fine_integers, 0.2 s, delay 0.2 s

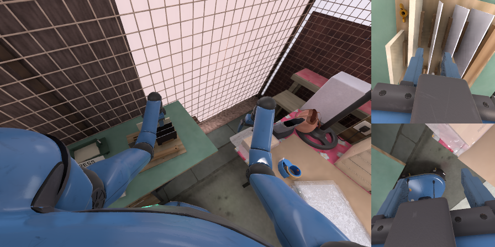R 617 -235 226, 0 0 -100, 0 -100 0, 94. L 604 319 151, 0 0 -100, -77 -64 0, 34. Base. Camera 102 17 903, 57 14 -81, 24 -97 0
61746,-23480,22597,31415,2,-14,9400,60376,31893,15131,-28468,13261,-42,3418,0,0,0

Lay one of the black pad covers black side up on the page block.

61703,-23434,22641,31415,2,-5,9400,60568,31631,15192,-28478,13276,-123,3418,-2,6,1
